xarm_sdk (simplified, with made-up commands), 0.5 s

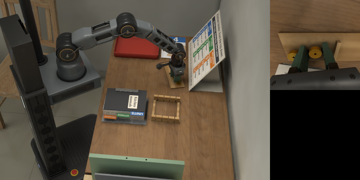R 593 -201 23, -1 1 -100, 17 99 1, 34. Base. Camera -314 -1380 1464, 33 60 -73, 88 -48 0
arm.set_servo_cartesian([593.1, -200.9, 22.9, 179.7, -0.4, 170.3])
arm.set_gripper_position(309)
base.move(0.0, 0.0, 0.0)

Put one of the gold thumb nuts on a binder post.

arm.set_servo_cartesian([593.3, -200.9, 25.7, 179.7, -0.3, 170.2])
arm.set_gripper_position(1)
base.move(0.1, 0.0, 0.0)
